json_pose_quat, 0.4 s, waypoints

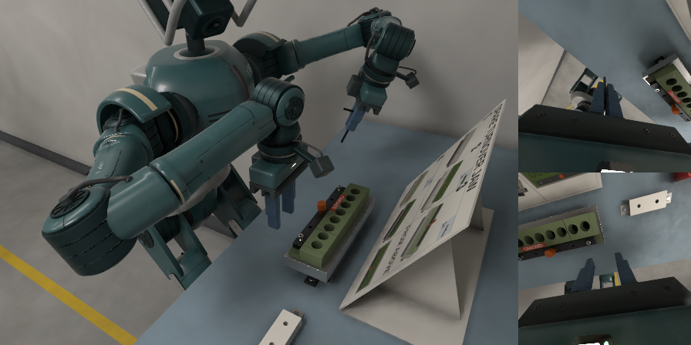R 349 -187 154, -1 -1 -100, 1 -100 1, 38. L 337 152 174, -36 1 -93, 45 -88 -18, 5. Base. Camera 629 -627 586, -49 68 -55, 83 55 -6
{"right": {"position": [0.349, -0.187, 0.154], "rotation": [0.005, 1.000, 0.005, -0.004], "gripper": 0.038}, "left": {"position": [0.337, 0.152, 0.174], "rotation": [0.050, -0.952, -0.245, 0.177], "gripper": 0.005}, "base": [0.000, 0.000, 0.000]}

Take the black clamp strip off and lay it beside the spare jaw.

{"right": {"position": [0.368, -0.098, 0.151], "rotation": [0.002, 1.000, 0.006, -0.003]}, "left": {"position": [0.331, 0.179, 0.171], "rotation": [0.007, -0.975, -0.012, 0.221], "gripper": 0.000}}
